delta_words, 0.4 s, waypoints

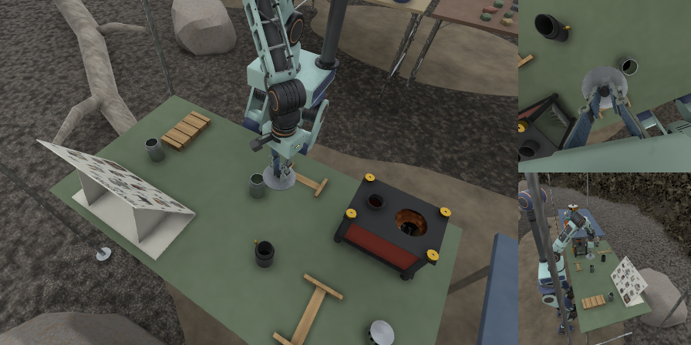R 60 679 515, 0 100 2, -71 -1 70, 21. Base. Camera 866, 0 80 60, 100 0 0

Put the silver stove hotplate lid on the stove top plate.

R right 132 up 37 near 56 cw 2 close 11 B500500500
